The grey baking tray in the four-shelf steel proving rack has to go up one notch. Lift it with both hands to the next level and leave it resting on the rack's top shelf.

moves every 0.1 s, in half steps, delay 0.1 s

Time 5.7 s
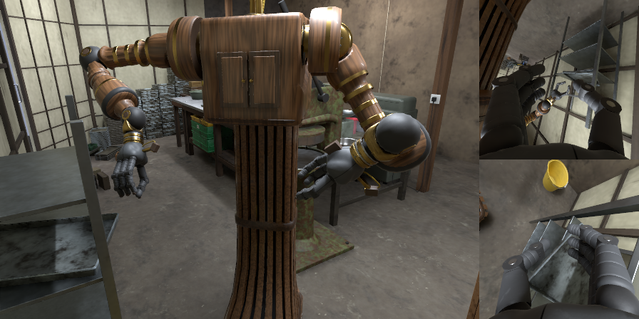C520 R420593454506579439462446425027t500476645i523521647m500521647r477521647e369502545 L537576413437564544457518412046t500533645i523469646m500469646r477469646e608571460

R484522521500526504500 L471530502522488500500
R487518516500524504500 L471532502522488500500
R487518511500526504500 L471534498523488500500
R488520509500528504500 L469536497525488499500
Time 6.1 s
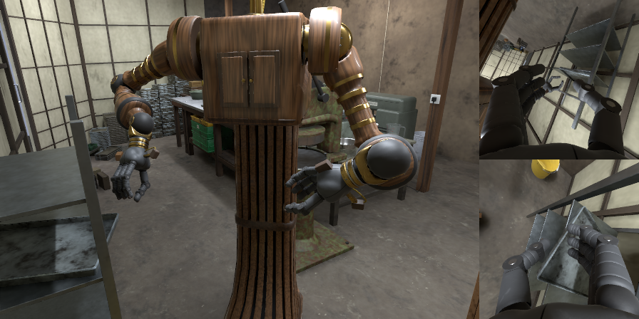C520 R416598459491579439450444434027t500476645i523521647m500521647r477522647e384528567 L530583414432555548465533412046t500533645i523469646m500469646r477469646e599576462

R488520507500528504500 L467536498525486499500
R489518506502528506500 L466536500525486499500
R491518505502530506500 L462538502527488498500
R493522503504532505500 L460540500529488498500
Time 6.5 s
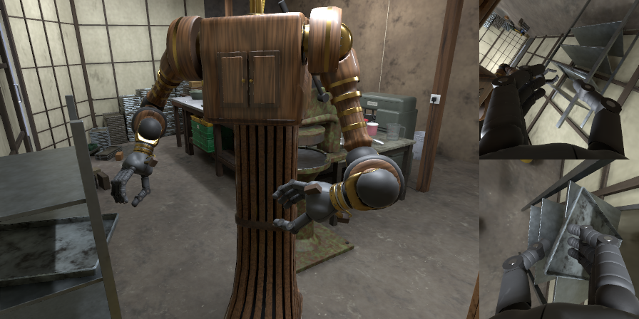C520 R413603460476579444438443446027t500476645i523522647m500522647r477522647e407551577 L522591414427545552474551418046t500533645i523469646m500469646r477469646e590579464

R494524500506534504500 L459542499531488497500
R496522500507534502500 L457542499531490497500
R498522501507534502500 L455542500533490496500
R501524502510534503500 L455542500533490496500
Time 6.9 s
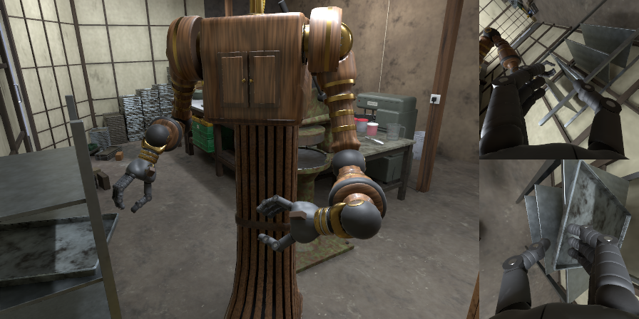C520 R412608461461581455428443461027t500476645i523522647m500522647r477522647e437569573 L513600414424534555481570431046t500533645i523469646m500469646r477469646e580581465

R504522500511532502500 L455540500532492494500
R506522500512532504500 L453540501532492494500
R506522498510532505500 L453538501531492497500
R506520498511532506500 L454538503533492496500
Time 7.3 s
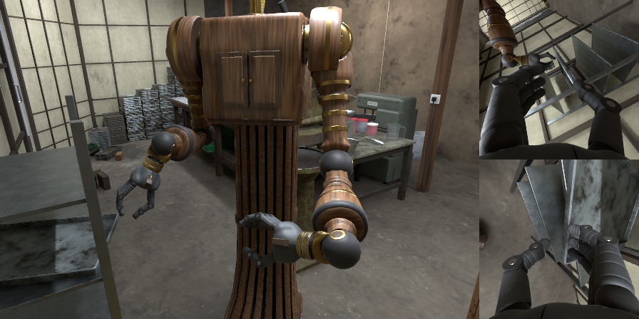C520 R412613461450583473421444475027t500476645i523522647m500522647r477522647e461578560 L502609414421521558487586451046t500533645i523469646m500469646r477469646e570581462

R504516499510530509500 L452536503532492494500
R503510497507520508500 L452536503532492494500
R502504499 L452534503532492494500
R500502500501502502500 L453532505530490495500
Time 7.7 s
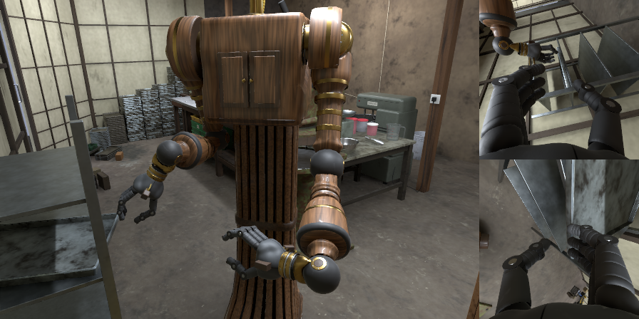C520 R413616461443581488420442486027t500476645i523522647m500522647r477522647e476580548 L492617414418509557492596474046t500533645i523469646m500469646r477469646e562579458

L453530507528490496500
L464524505524492495500
L475516503516496496500
L488508502507498497500
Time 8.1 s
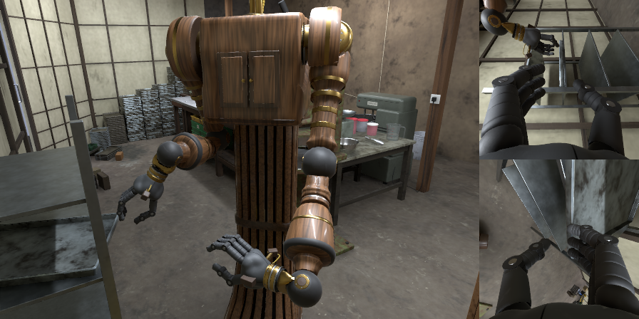C520 R413617461442581488420441486027t500476645i523522647m500522647r477522647e477580547 L482624415415500553496600495046t500533645i523469646m500469646r477469646e554574451

L496502501502498499500
R501498502
hold
hold
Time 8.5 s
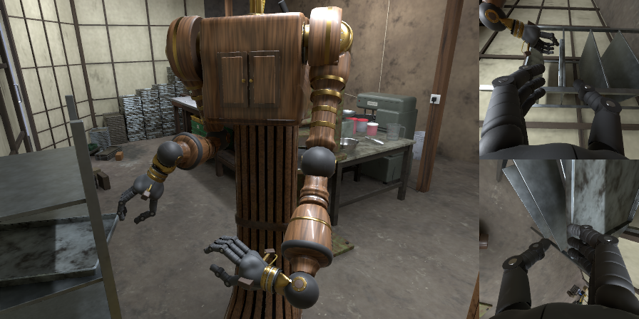C520 R413616461442581488420441486027t500476645i523522647m500522647r477522647e477580547 L481624416415499552497600496046t500533645i523469646m500469646r477469646e554575451

hold
R490502495
R477504491
R463508488
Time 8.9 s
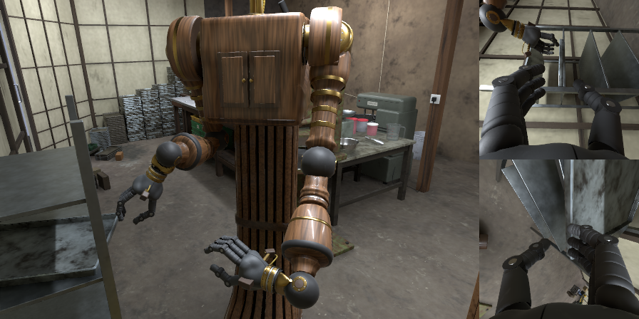C520 R411617460442581488420441486027t500476645i523522647m500522647r477522647e473581547 L482624415415499552497600496046t500533645i523469646m500469646r477469646e554575451

R456512485
R455516487
R462522489
R476520494
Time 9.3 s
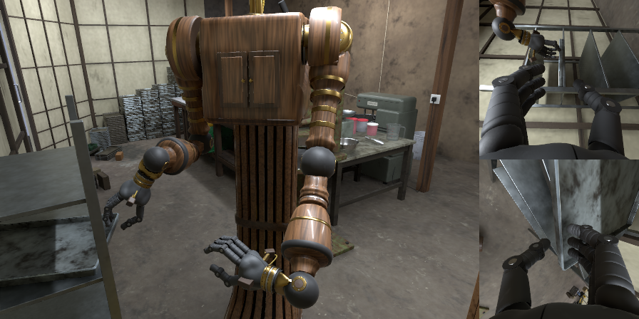C520 R402620458442581488420441486027t500476645i523522647m500522647r477522647e460583546 L481624415415500552497600496046t500533645i523469646m500469646r477469646e554575451

R486512497t500504500i500496500m500496500r500496500
R496508500t500505500i500495500m500495500r500495500
R498506501t500505500i500495500m500495500r500495500
R500506500t500505500i500495500m500495500r500495500
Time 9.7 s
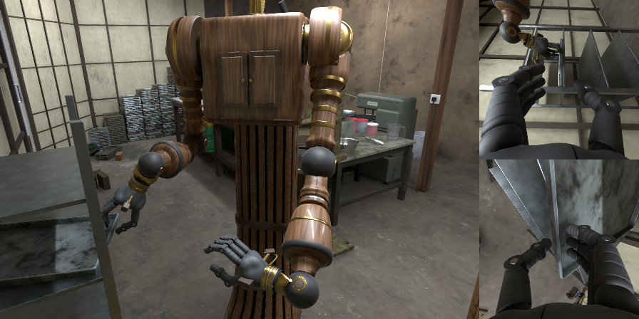C520 R400623457442581488420441486021t500479645i523518647m500518647r477518647e454583546 L482624415415499552497600496046t500533645i523469646m500469646r477469646e554575451

R500506500t500505500i500495500m500495500r500495500
R500506500t500505500i500495500m500495500r500495500
R501506502t500505500i500495500m500495500r500495500
R501504502t500505500i500495500m500495500r500495500
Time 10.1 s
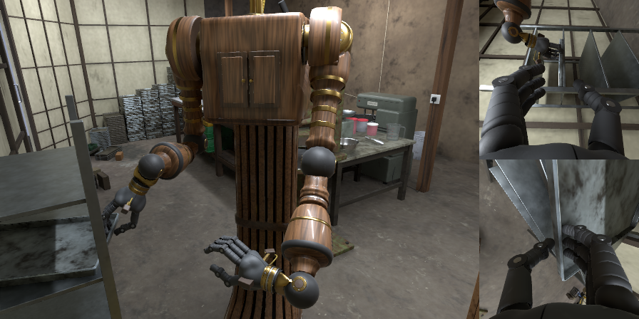C520 R399625457442581488420441486011t500484645i523513647m500513647r477513647e455583546 L482624415415499552497600496046t500533645i523469646m500469646r477469646e554575451

R500502500t500505500i500495500m500495500r500495500
R500502500t500505500i500499500m500495500r500495500
R502502499t500503500m500499500r500494500
Rt500506497i500495498m500496498r500497498
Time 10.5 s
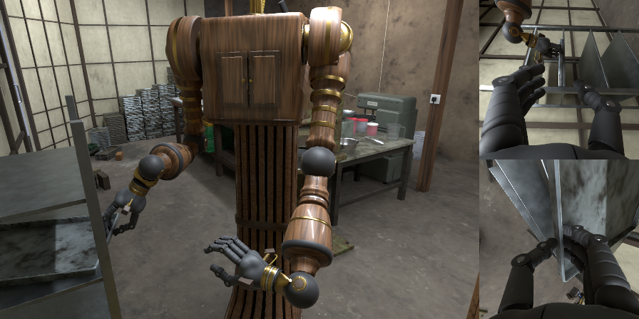C520 R399625457442581488420441486003t500489645i523510647m500509647r477509647e455583546 L481624415415499552497600496046t500533645i523469646m500469646r477469646e554575451

Rt500517491i500487495m500489495r500490495
Rt500527483i500481491m500483491r500484491
Rt500528481i500481491m500482491r500483491
Rt500528482m500482491r500483491
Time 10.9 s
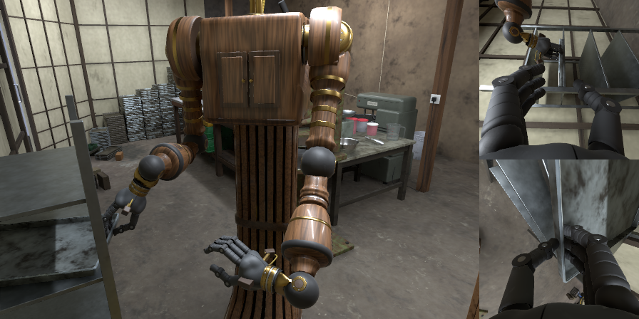C520 R400626457443581488420441486000t500492643i523509647m500508646r477507646e455583546 L481624415415499552497600496046t500533645i523469646m500469646r477469646e554575451

Rt500527483
R501496502t500526484
Ri500481491
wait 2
R501494504500502500500
R503494507500506500500
R504494511501510502500
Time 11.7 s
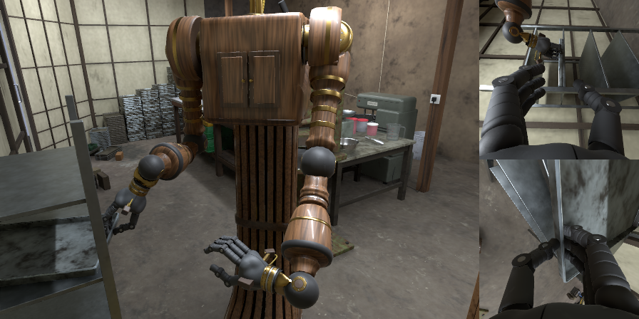C520 R400625457443581489420442487000t500492643i523508647m500508646r477507646e454583547 L481624415415499552497600496046t500533645i523469646m500469646r477469646e554575451

R506494515501516502500
R508494521501520502500i500483491r500481490
R509496522500522500500i500485492
R509498522500522500500i500486493r500478488
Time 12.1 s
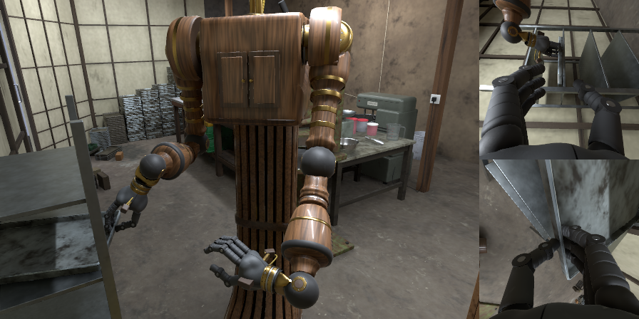C520 R401625460442581495419442495000t500492643i523506646m500508646r477510647e457583546 L481624415415499552497600496046t500533645i523469646m500469646r477469646e554575451

R509498522501522502500
R510498522501524502500t500525485i500488495r500475487
R512498521501524502500
R512500519501522502500
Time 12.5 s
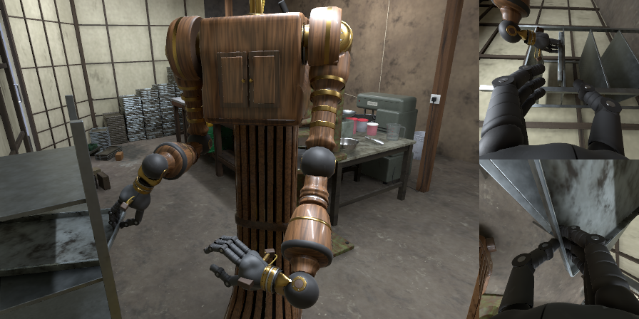C520 R403625465442582504419442508000t500492643i523504645m500508646r477512648e459583545 L481624415415499552497600496046t500533645i523469646m500469646r477469646e554575451

R510500515501520502500i500490495m500482491r500474486
R509500512501516502500
R505500507501512502500
R503500503
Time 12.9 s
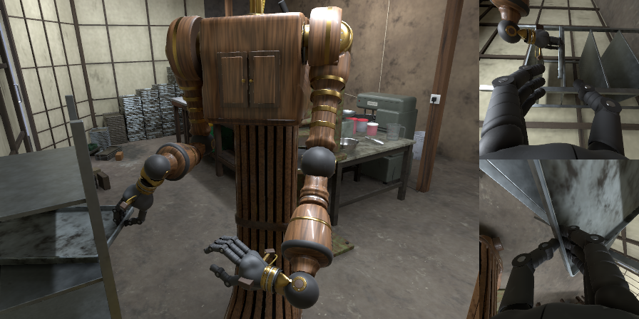C520 R405625469443581512421442518000t500492643i523504645m500508646r477512648e462583544 L481624415415499552497600496046t500533645i523469646m500469646r477469646e554575451

Ri500491495r500473485
hold
hold
hold
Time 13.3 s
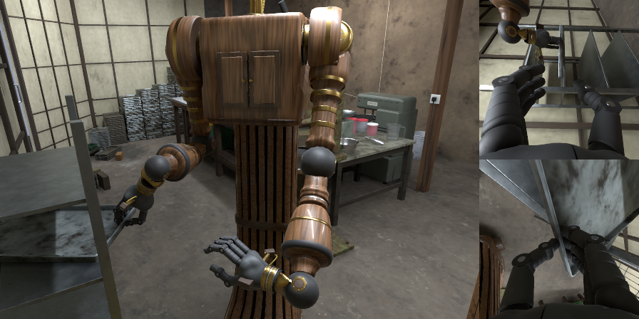C520 R405625469443581514421442520000t500492643i523504645m500508646r477511648e463583543 L481624415415499552497600496046t500533645i523469646m500469646r477469646e554575451

hold
R499498503
hold
hold
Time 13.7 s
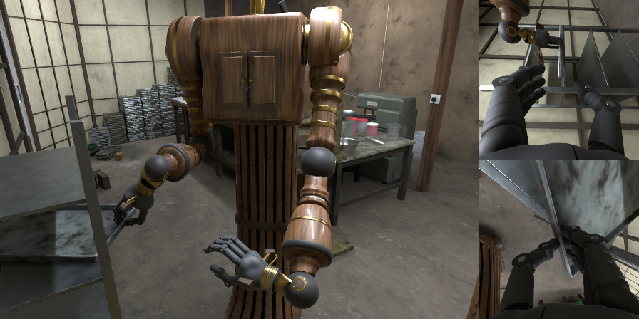C520 R405625469443581514421442520000t500492643i523504645m500508646r477511648e462583543 L481624415415499552497600496046t500533645i523469646m500469646r477469646e554575451

hold
R500500500500500500500t500513494i500495498m500490496r500485493
R500498500t500501500i500499500m500499500r500499500
Rt500498500i500501500m500501500r500502500
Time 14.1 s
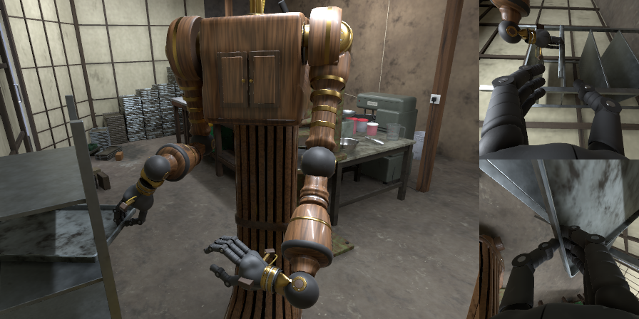C520 R405626469443581513421442519000t500492643i523505646m500508647r477511648e462583544 L481624415415499552497600496046t500533645i523469646m500469646r477469646e554575451

Rt500497500i500503500m500503500r500503500
Rt500497499i500504499m500504499r500503499
Rt500492500i500511500m500509499r500508499
Rt500480501i500519501m500516500r500515498
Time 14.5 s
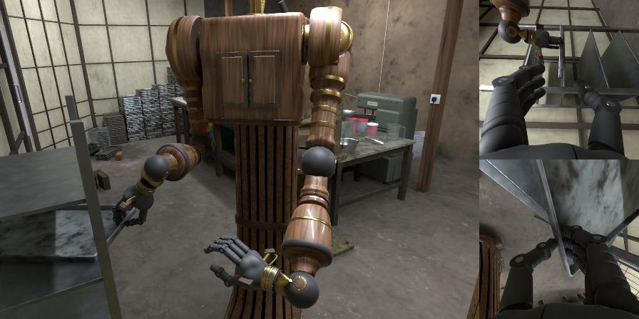C520 R405625469443581514421442520005t500489643i523508645m500512647r477515648e462583543 L482624416415499552497600496046t500533645i523469646m500469646r477469646e554575451

Rt500479501i500521501m500518500r500516498
Rt500484501r500512499
Rr500506500
Ri500504500
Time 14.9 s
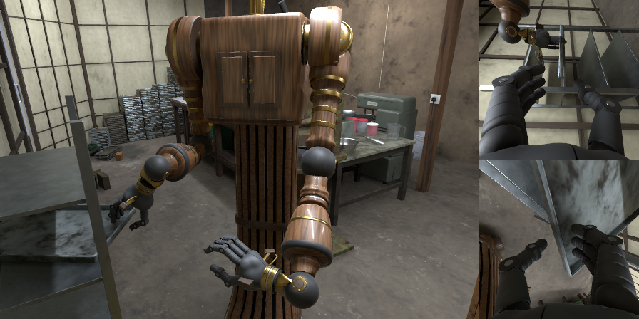C520 R405625469443581514421442520041t500470644i523528646m500529646r477530646e462583543 L482624415415499552497600496046t500533645i523469646m500469646r477469646e554575451

hold
R501498502
R501496502
R500494500
R500494500
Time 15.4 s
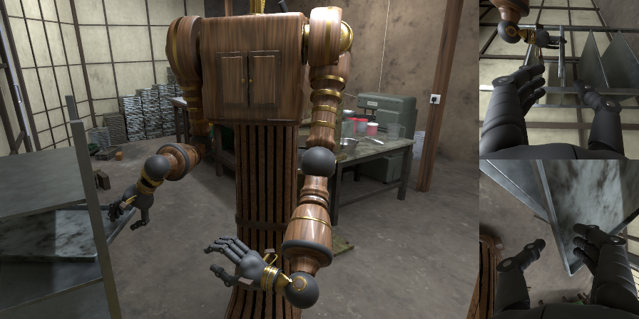C520 R405625469443581514421442520045t500468645i523531646m500531646r477531647e462583543 L482624415415499552497600496046t500533645i523469646m500469646r477469646e554575451

R502492499
R504488500
R506484500
R512480498
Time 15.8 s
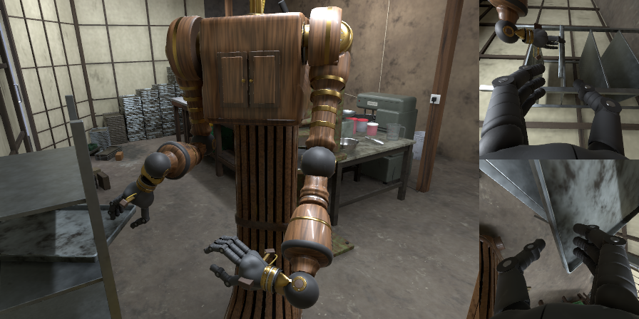C520 R405623469443581513421442520045t500468645i523531646m500531646r477531647e463583543 L481624415415499552497600496046t500533645i523469646m500469646r477469646e554575451

R515480499497496499500
R513484506492488497500
R509488514490478495500
R511490517487472494500
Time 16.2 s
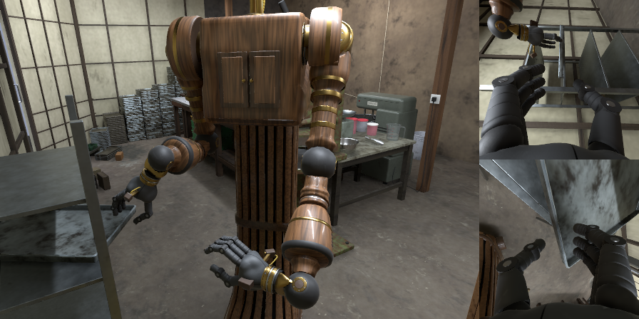C520 R408619470444583507419444517045t500468645i523531646m500531646r477531647e466583545 L482624415415499552497600496046t500533645i523469646m500469646r477469646e554575451

R513490518485470493500
R515488518483470496500
R516492515484470498500
R520496514486470497500
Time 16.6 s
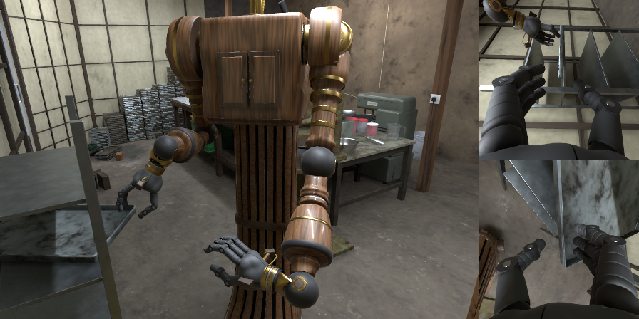C520 R411617473448584485415448504045t500468645i523531646m500531646r477531647e464577562 L481624416415499552497600496046t500533645i523469646m500469646r477469646e554575451

R522500513486468497500
R522504513486468497500
R524512512486468497500
R525518510486468497500
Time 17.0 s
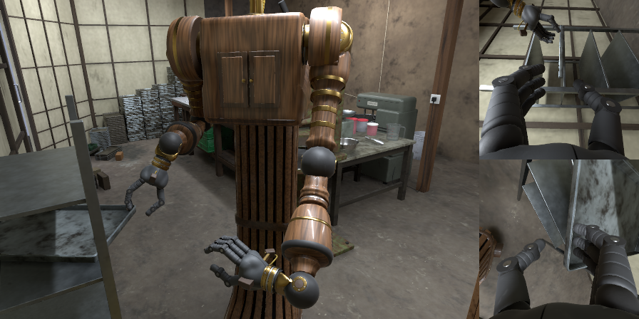C520 R417617475456583465414450488045t500468645i523531646m500531646r477531647e458568578 L482624415415499552497600496046t500533645i523469646m500469646r477469646e554575451

R525524510487470499500
R526530512487470499500
R525536514485468499500
R522540517485468499500
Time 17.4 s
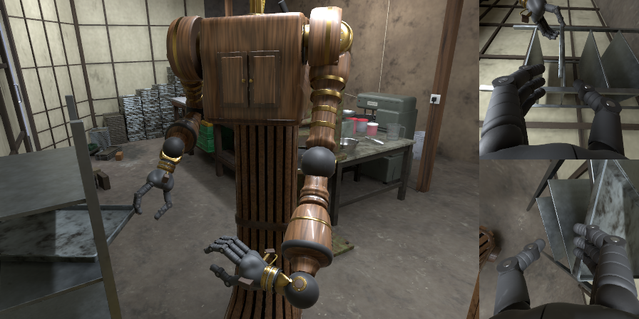C520 R423623477468579447419449473045t500468645i523531646m500531646r477531647e453558589 L482624415415499552497600496046t500533645i523469646m500469646r477469646e554575451

R517544521483470500500
R513546523481470501500
R508546527482472503500
R501546532481472505500
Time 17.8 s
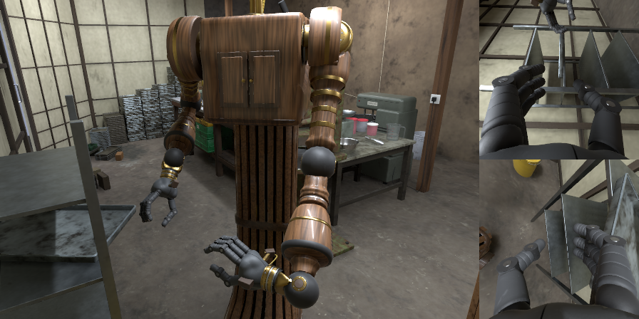C520 R426633481481570432427444462045t500468645i523531646m500531646r477531647e446551595 L481624416415499552497600496046t500533645i523469646m500469646r477469646e554575451

R496546536481472505500
R488542537479474508500
R481536539478476510500
R477532541476478509500
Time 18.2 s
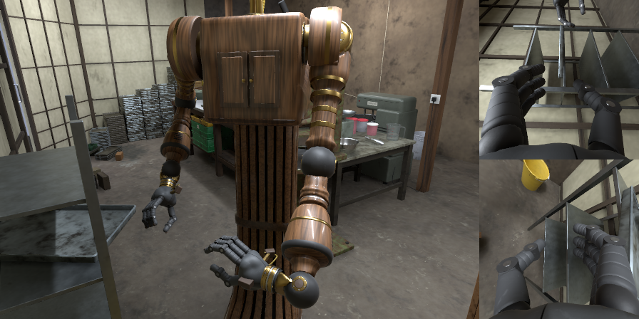C520 R425643489493558419438434457045t500468645i523531646m500531646r477531647e440548596 L482624415415499552497600496046t500533645i523469646m500469646r477469646e554575451

R471526541475480512500
R464520541475480514500
R459512539475482514500
R454504537473484514500
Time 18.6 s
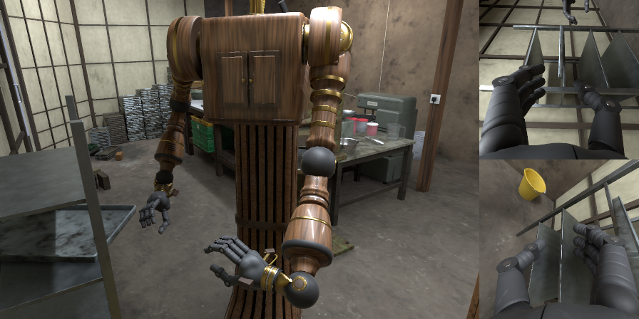C520 R418648498502542409452421462045t500468645i523531646m500531646r477531647e434550593 L482624415415499552497600496046t500533645i523469646m500469646r477469646e554575451

R451498534472486515500
R449492528472488515500
R447486523472488515500
R443480520472488515500
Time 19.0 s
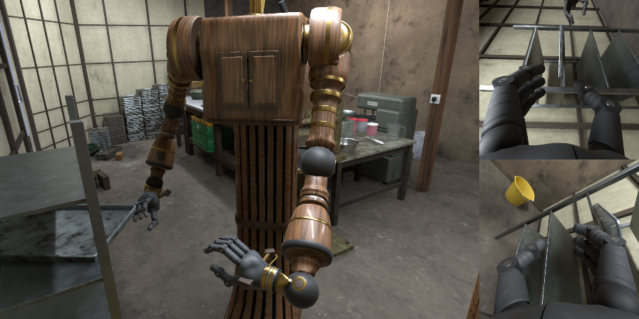C520 R407646505509522403465410476045t500468645i523531646m500531646r477531647e429555587 L481624416415500552497600496046t500533645i523469646m500469646r477469646e554575451

R441476514472490517500
R441470508472490517500
R439466502472488517500
R439462498472488517500
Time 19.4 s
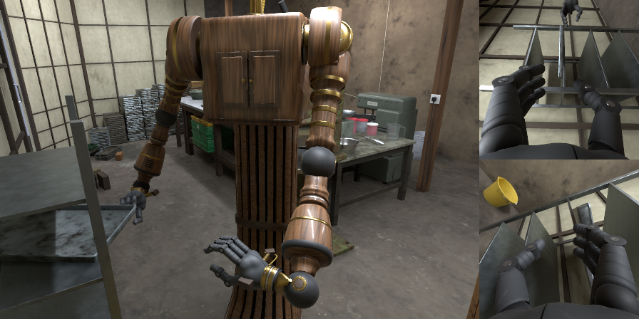C520 R394640508516503401478403493045t500468645i523531646m500531646r477531647e422561577 L481624415415500552497600496046t500533645i523469646m500469646r477469646e554575451

R441458492474488516500
R442456488474488516500
R451460489479490512500
R469470491486492509500
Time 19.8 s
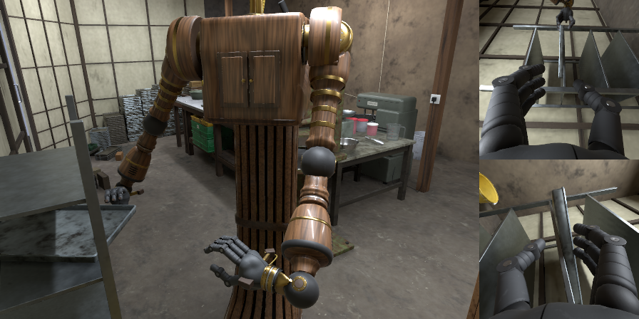C520 R381631506526486404490401511045t500468645i523531646m500531646r477531647e413566561 L481624415415500552497600496046t500533645i523469646m500469646r477469646e554575451

R483482494491494505500
hold
hold
hold
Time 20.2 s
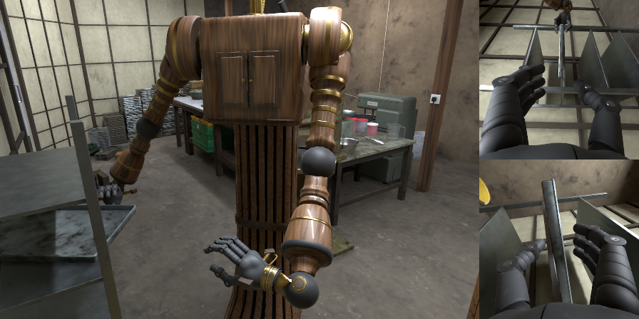C520 R377627505529482406493402516045t500468645i523531646m500531646r477531647e409567551 L481624415415499552497600496046t500533645i523469646m500469646r477469646e554575451

hold
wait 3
R500500500
hold
hold
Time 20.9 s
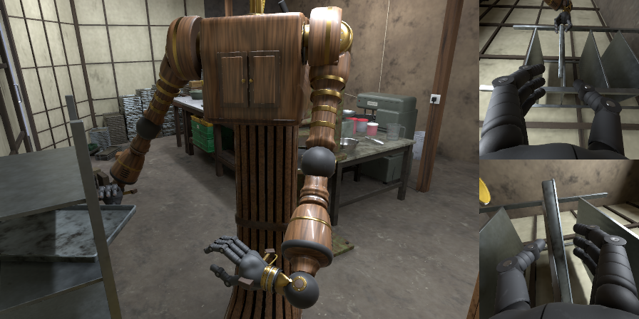C520 R377628505529482406493402516045t500468645i523531646m500531646r477531647e409567551 L482624415415499552497600496046t500533645i523469646m500469646r477469646e554575451

R506498489501502502500
R512498476501504504500
R519496465501504504500
R522494455501504502500
